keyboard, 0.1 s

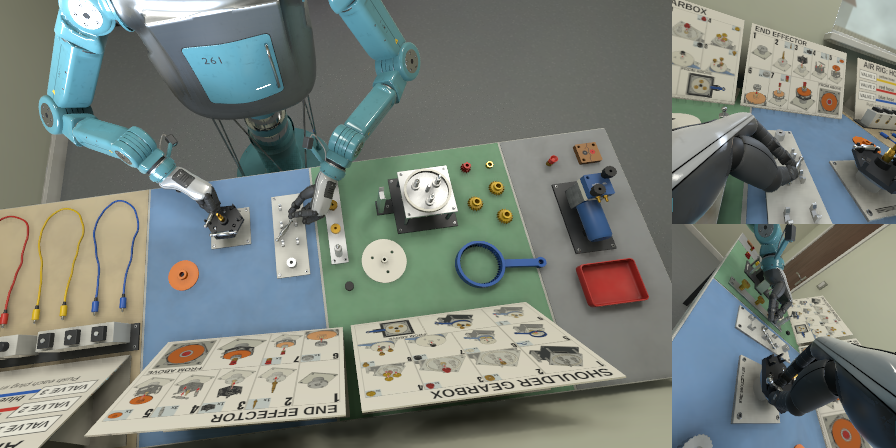R -351 846 338, 11 95 -31, 90 -23 -38, 1, tips 15 35 124, 16 58 126, 7 44 67. L -149 860 327, -79 58 -20, -24 0 97, 0, tips 15 -37 124, 18 -49 125, 6 -44 68. Base. Camera 1734, -5 94 33, 100 5 0

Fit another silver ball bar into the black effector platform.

R> r2 x1
